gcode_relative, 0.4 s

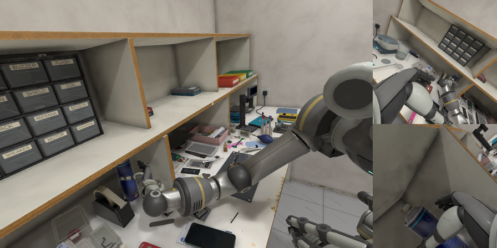R 883 -354 927, 82 -57 0, -57 -82 0, 81, tips 13 -10 103, 18 89 104, 3 90 105, -11 90 102, -24 88 86. L 542 112 1116, -1 -95 -32, -99 -3 13, 81, tips 13 10 103, 18 -89 104, 3 -89 105, -11 -90 102, -24 -88 86. Camera 721 241 1316, -11 -92 -37, -98 17 -12

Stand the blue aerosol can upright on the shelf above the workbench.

T1 G91 G1 X22.9 Y-35.5 Z-10.0 A0.0 B0.0 C6.5 S80.6
